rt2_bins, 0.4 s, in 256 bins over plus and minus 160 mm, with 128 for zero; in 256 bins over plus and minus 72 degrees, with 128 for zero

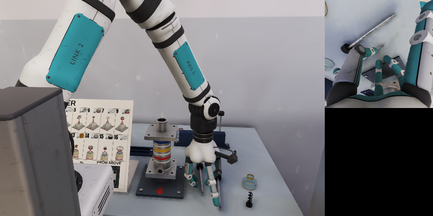R 335 -331 40, 0 0 -100, -2 100 0, 24, tips 0 -20 147, 111 -36 131, 12 16 147, -12 16 146, -112 -36 130. Base. Camera -326 -287 520, 94 11 -34, 11 -99 -1

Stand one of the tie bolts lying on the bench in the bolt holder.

0 146 128 163 128 128 128 216 128 128 128 128 128 128 128 128 128 128 128 128 128 128 128 128 128 128
